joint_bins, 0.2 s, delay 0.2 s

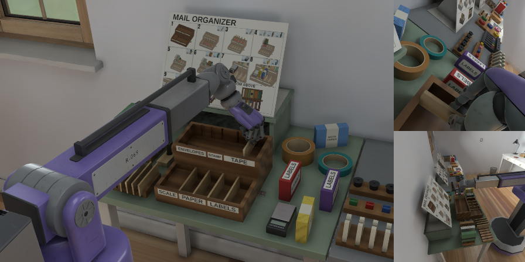R joints 7 86 182 -33 -83 89, 726 -176 926, 4 7 -100, -3 -100 -7, 2, tips 14 39 122, 23 56 121, 6 56 122, -8 29 66, -17 31 58. Torso joints 676. Base. Camera -531 -626 1822, 75 38 -54, 41 -91 -7

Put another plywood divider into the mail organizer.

128 125 129 128 130 129 1 128 128 128 128 128 128 128 128 128 128 128 128 128 128 128 128 128 128 128
